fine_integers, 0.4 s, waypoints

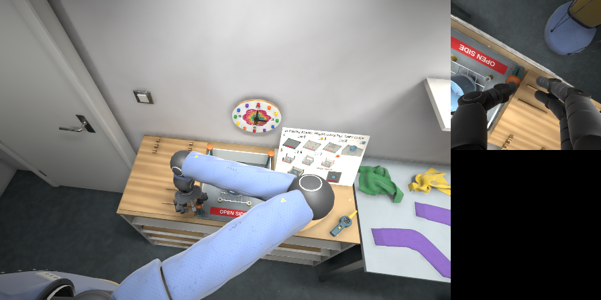R 522 -298 174, 0 0 -100, -42 91 0, 35, tips 0 -29 175, 15 29 178, -15 29 178. Base. Camera 131 -499 1312, 52 6 -85, 11 -99 0
52228,-29797,17374,-6831,30662,21,3539,0,-2906,17513,1517,2873,17772,-1517,2892,17798,0,0,0

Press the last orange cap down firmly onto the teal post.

52106,-29798,16348,-6860,30723,328,3844,0,-3150,17737,1517,2788,17771,-1517,2836,17789,2,2,1
